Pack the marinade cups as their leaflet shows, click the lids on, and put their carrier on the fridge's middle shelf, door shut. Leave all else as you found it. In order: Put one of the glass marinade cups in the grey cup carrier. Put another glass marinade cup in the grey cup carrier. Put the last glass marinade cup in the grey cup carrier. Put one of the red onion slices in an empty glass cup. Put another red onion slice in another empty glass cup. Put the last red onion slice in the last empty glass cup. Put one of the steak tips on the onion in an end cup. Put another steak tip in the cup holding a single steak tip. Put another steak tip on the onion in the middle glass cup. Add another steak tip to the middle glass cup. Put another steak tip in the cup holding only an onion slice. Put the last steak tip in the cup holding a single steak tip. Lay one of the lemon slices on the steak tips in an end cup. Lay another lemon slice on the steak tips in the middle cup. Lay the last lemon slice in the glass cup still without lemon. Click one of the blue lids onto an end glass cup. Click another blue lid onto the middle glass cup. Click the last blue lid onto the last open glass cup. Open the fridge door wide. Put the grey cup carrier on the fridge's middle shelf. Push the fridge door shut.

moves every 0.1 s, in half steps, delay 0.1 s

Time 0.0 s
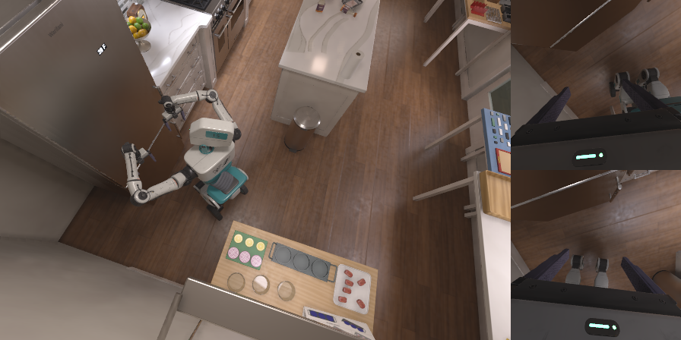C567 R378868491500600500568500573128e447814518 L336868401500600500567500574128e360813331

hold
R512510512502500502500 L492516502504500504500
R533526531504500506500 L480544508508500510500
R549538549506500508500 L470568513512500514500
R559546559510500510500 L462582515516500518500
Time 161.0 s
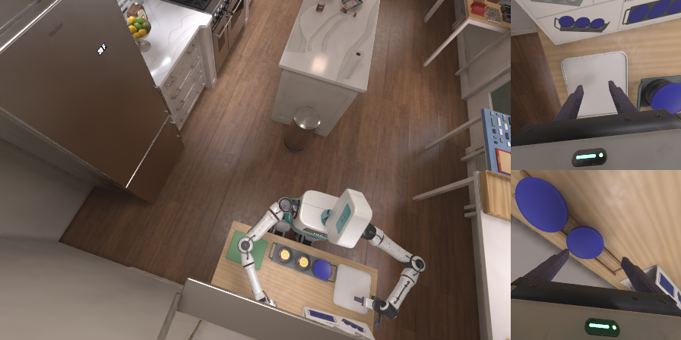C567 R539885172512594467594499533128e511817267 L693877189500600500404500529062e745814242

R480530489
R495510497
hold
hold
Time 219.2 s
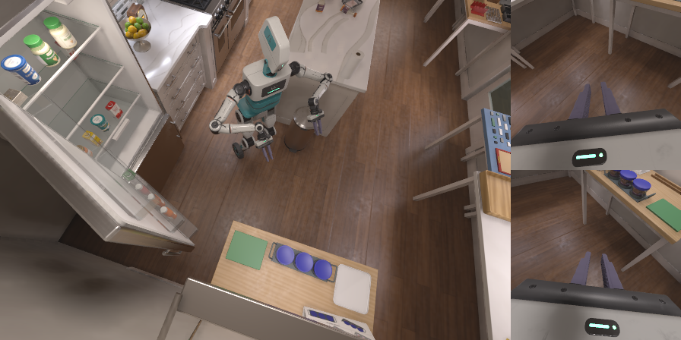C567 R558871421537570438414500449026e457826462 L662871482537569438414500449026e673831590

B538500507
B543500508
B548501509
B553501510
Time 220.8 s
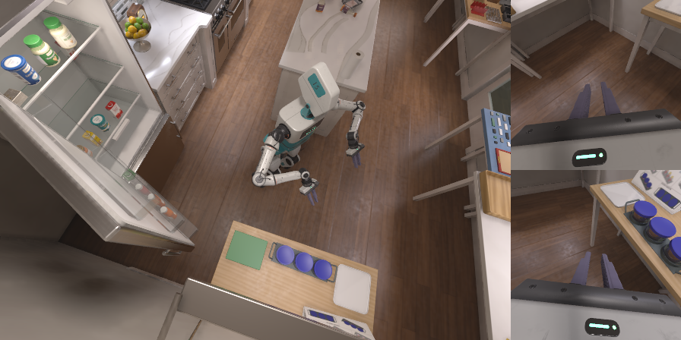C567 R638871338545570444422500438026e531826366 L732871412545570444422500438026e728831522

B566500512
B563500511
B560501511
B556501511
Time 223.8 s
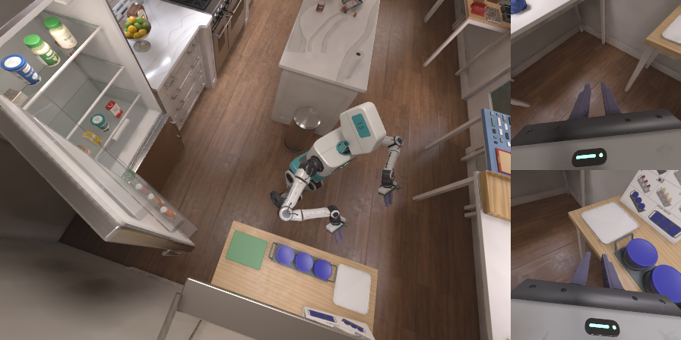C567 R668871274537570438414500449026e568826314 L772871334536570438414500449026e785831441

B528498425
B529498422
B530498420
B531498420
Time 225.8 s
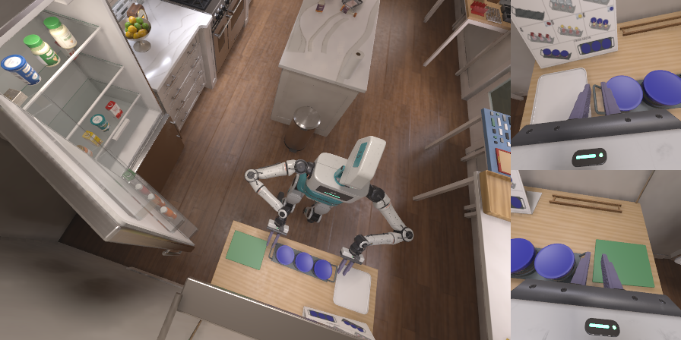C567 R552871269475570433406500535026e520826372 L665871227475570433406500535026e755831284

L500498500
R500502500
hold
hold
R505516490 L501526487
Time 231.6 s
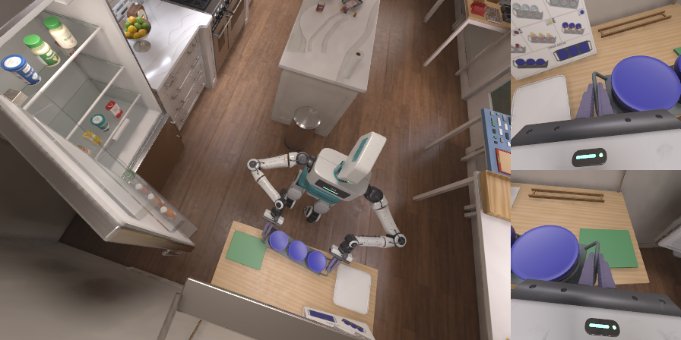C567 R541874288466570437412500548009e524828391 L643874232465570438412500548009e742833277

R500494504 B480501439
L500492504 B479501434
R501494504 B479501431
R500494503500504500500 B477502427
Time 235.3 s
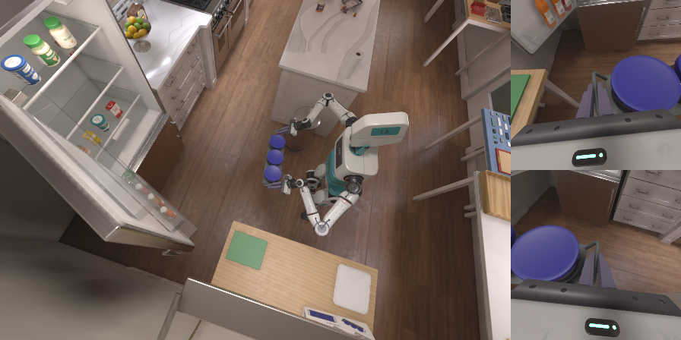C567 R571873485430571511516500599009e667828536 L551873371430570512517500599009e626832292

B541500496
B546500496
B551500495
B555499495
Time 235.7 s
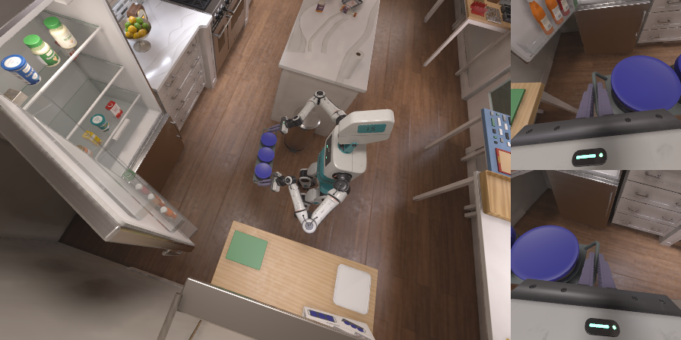C567 R554873490430571512517500599009e651828539 L532873376430570513518500598009e607832296

B559499494
B562500494
B565500494
B568500494
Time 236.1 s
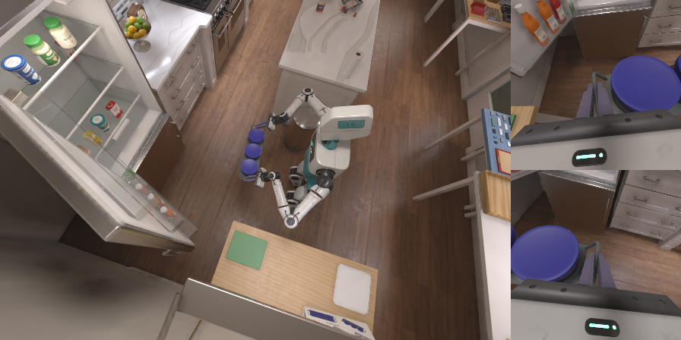C567 R529874497430571513519500598009e628828545 L506873383431571514520500598009e580832302

B570500494
B571499493
B572499493
B572500493
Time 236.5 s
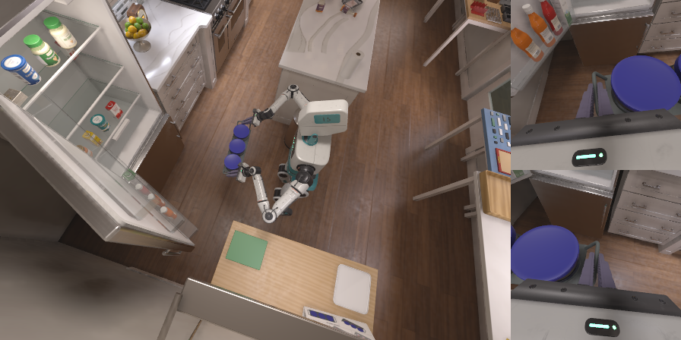C567 R500874506431571515521500598009e601828551 L475874393431571515522500598009e548832310

B572500493
B572499493
B570499494
B568500494
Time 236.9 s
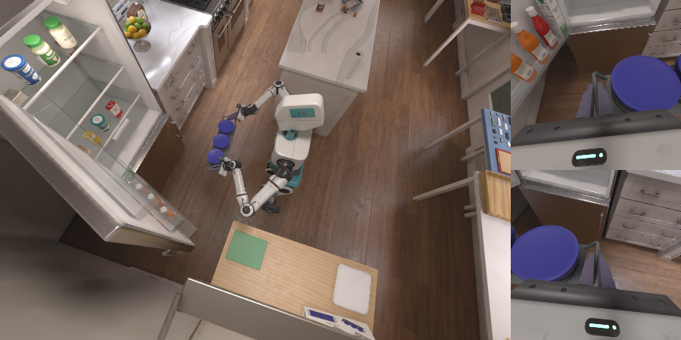C567 R471874516431571516523500597009e573828559 L443874403431571517524500597009e515832319

B566500494
B563500494
L502494499 B560500494
B556500495
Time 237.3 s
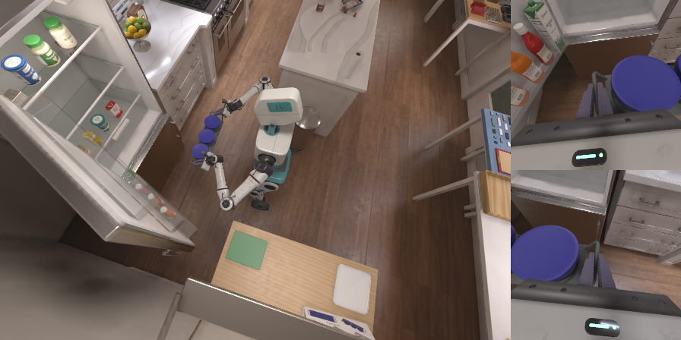C567 R445874525432571517525500597009e547828567 L415874413432571518526500597009e484832328

R504494499501500502500 B552499495
B547499496
B542500496
R504492499 B537500496
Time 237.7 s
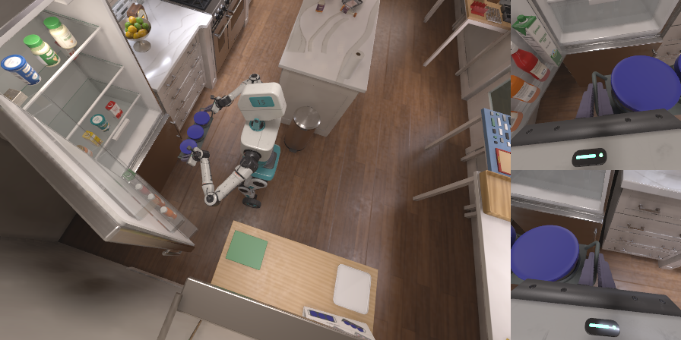C567 R425874533432571518526500596009e526828573 L393874421432571519527500596009e460832335

B532500497
B526500498
B520500498
B513500499
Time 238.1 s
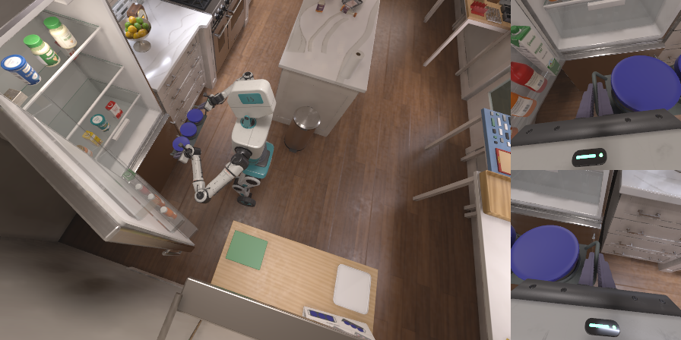C567 R414874537432571519527500596009e513828577 L381874426432571520528500596009e445832340

B507500499
hold
hold
hold
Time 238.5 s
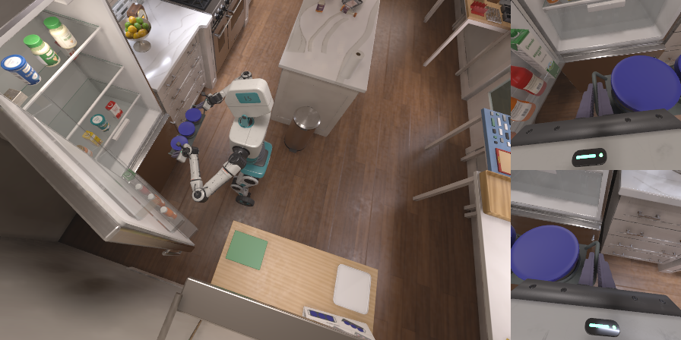C567 R410874538432571519527500596009e510828578 L377874427432571520528500596009e441832341

R502494499
hold
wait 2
R504466491 L504466491
R503436482 L503436482
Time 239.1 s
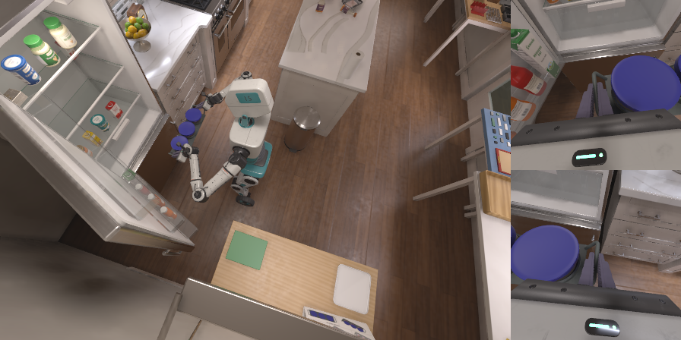C567 R411874538432571519527500596009e510828578 L377874427432570520528500596009e441832341

R502414479 L502414479
R502412479 L504412478
R502410479 L501410477
R501410477 L501410477
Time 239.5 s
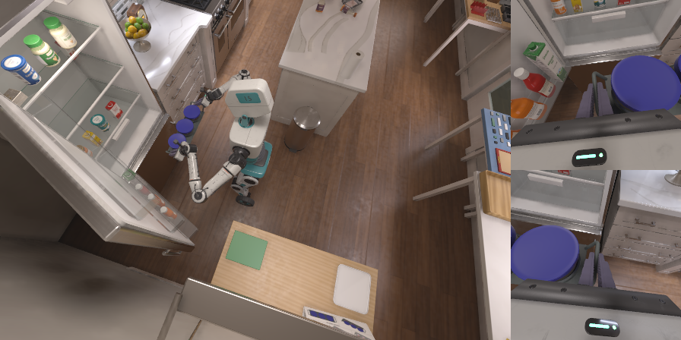C567 R411856534432571519527500596009e505823578 L378856422432571520528500596009e442826338

R500408477 L501408477
R500410477 L501408477
R502410479 L501410477e497464497
R502408479 L501410477e497466497
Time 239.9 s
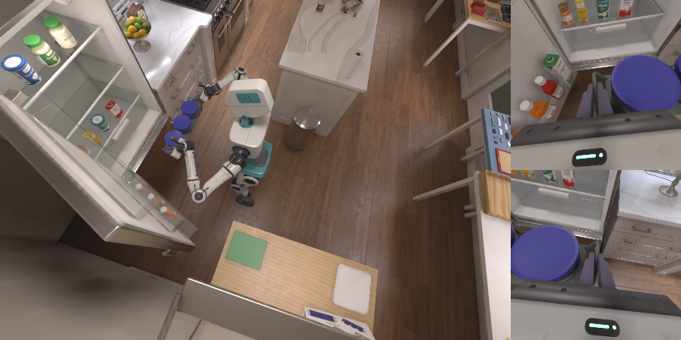C567 R411837528432571519527500596009e497816575 L378837417432571520528500596009e441819337

R501408477 L503410476e494466502
R501410477e467448480 L501410477e491468505
R502410479e483428486 L501410477e488468508
R502408479e494414485 L501408477e489466512
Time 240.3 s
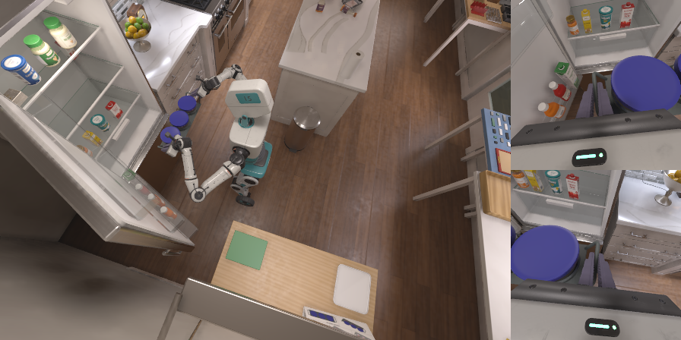C567 R410818523432571519527500596009e488806571 L377818412432571520528500596009e440812337

R502410479e499416482 L503410476e487466512
R502412479e500422479 L503410476
R503420480e506428479 L502420479
R502434485e508442483 L503434482e496468509
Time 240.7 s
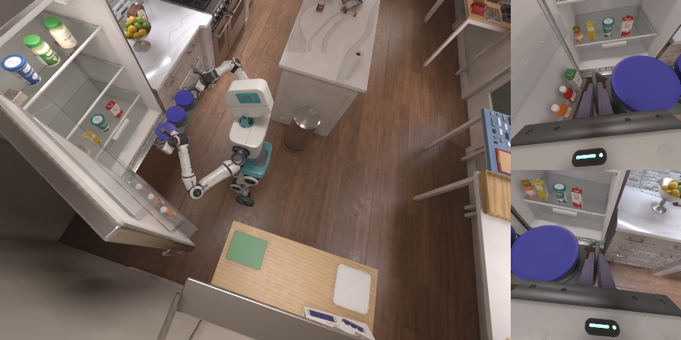C567 R410800518432571519527500596009e487788566 L378800407432571520528500596009e437804340

R502460491e505470490 L504460491e501478502
R502484499 Le502490499
hold
R502494501
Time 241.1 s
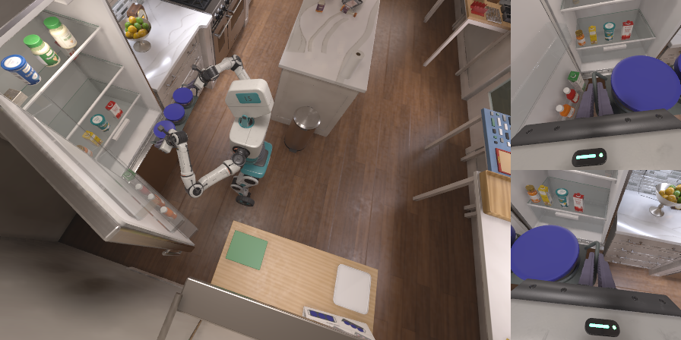C567 R410794517432571519527500596009e487780563 L378794406432570520528500596009e437800341

hold
hold
hold
R506492500
hold
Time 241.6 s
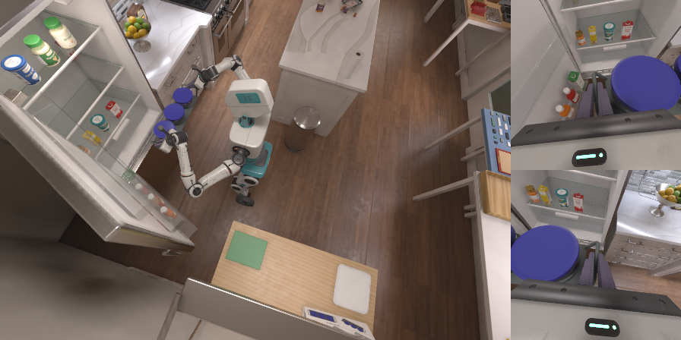C567 R410794517432571519527500596009e488780563 L378794406432570520528500596009e437800341

hold
L503494497
hold
Le507490494
Le516478485
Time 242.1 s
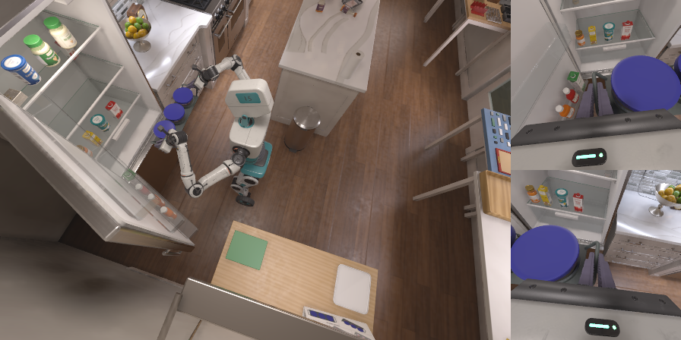C567 R411794517432571520527500596009e488780563 L378794406432570520528500596009e437800341

Le523468481
Le527466479
L504494499e526468482
Le527466484
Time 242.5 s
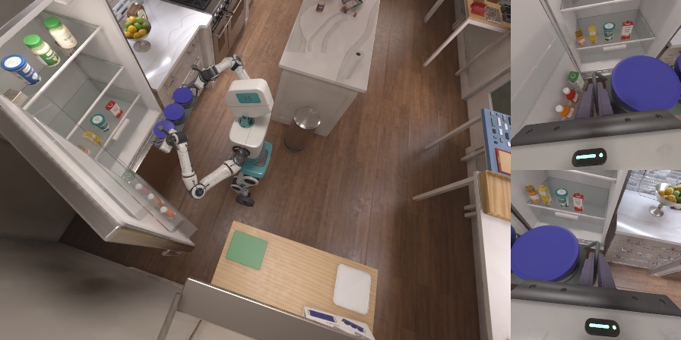C567 R411794517432571520527500596009e488780563 L378794406432571520528500596009e442794337

Le525468486
R504494499 Le526468488
Le524468491
Le524470491
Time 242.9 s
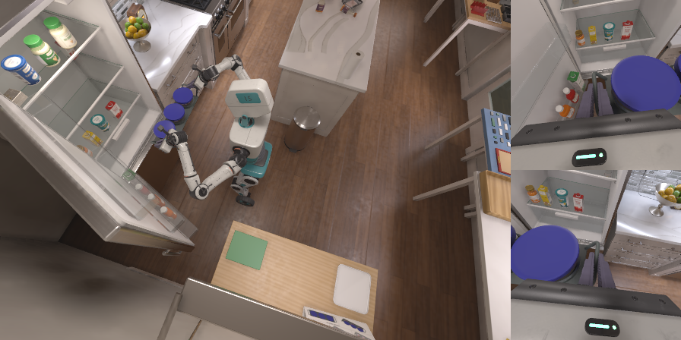C567 R411794517432571520527500596009e488780563 L378794406432570520528500596009e447788334

Le525470493
Le524470495
L504494499498500501500e524468497
Le526468497
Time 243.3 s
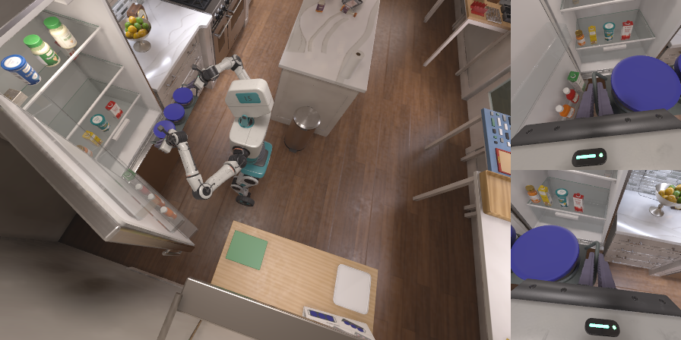C567 R411794517432571519527500596009e488780563 L378794406432570520528499596009e452782333

Le527468498
Le527466500
Le528466502
Le530464504
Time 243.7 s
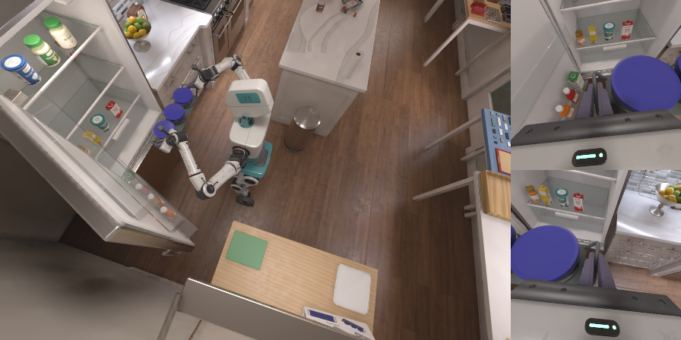C567 R411794517432571519527500596009e488780563 L377794406432571520528500596009e458775332

L503492497e528466504
Le518478503
hold
hold
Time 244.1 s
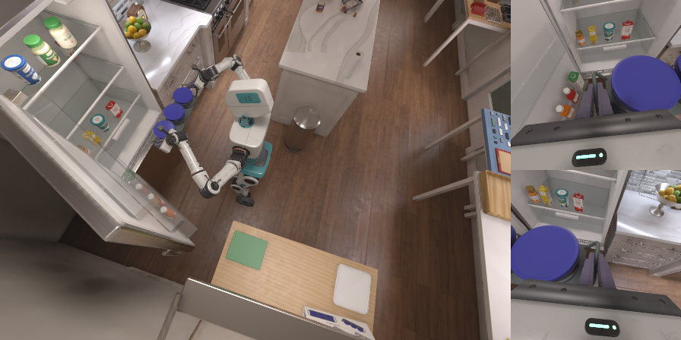C567 R411793517432571519527500596009e488780563 L378794406432570520528500596009e463769333

B501500500
B506500500
B515500500
B525500500
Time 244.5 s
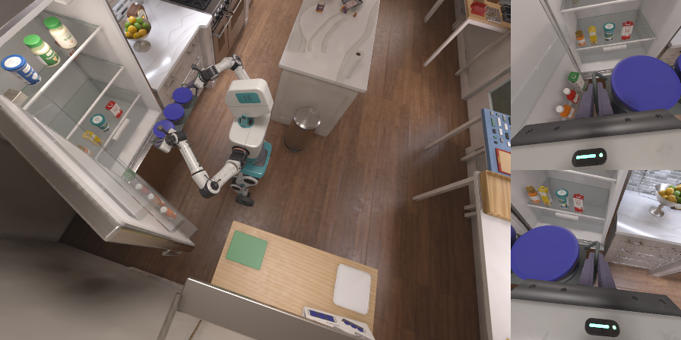C567 R410793517432570519527500596009e487780564 L376793406432570520528500596009e462769333

B534500499
B542500499
B549500499
B555500499
